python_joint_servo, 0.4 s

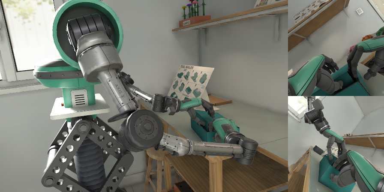R joints 14 29 -12 64 125 -77 -109, 453 -173 62, 24 75 -61, 15 59 79, 20, tips 15 29 124, 21 64 125, 5 65 125, -13 65 122, -27 67 110. L joints 42 15 -87 95 -35 -67 89, 470 -109 103, 60 -14 -79, -77 19 -62, 34, tips 15 -21 125, 21 -69 125, 4 -69 125, -12 -70 122, -28 -72 109. Torso joints 325. Base. Camera -34 -827 422, 30 93 -23, 94 -33 -9
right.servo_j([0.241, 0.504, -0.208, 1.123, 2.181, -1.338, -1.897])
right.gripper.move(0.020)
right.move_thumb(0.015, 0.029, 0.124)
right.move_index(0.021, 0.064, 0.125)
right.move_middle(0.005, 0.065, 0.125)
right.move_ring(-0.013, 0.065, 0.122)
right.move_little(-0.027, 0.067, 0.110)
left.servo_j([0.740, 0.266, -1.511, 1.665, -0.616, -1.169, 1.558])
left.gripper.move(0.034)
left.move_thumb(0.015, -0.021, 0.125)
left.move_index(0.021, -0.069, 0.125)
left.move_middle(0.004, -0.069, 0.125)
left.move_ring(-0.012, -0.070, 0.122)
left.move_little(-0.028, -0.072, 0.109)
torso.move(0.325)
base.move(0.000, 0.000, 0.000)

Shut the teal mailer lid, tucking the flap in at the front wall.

right.servo_j([0.223, 0.520, -0.207, 1.162, 2.167, -1.321, -1.863])
right.gripper.move(0.010)
right.move_index(0.020, 0.060, 0.124)
right.move_middle(0.005, 0.048, 0.117)
left.servo_j([0.734, 0.266, -1.523, 1.644, -0.672, -1.149, 1.600])
left.gripper.move(0.024)
left.move_thumb(0.014, -0.029, 0.124)
left.move_middle(0.004, -0.070, 0.125)
left.move_ring(-0.012, -0.069, 0.122)
left.move_little(-0.028, -0.071, 0.109)
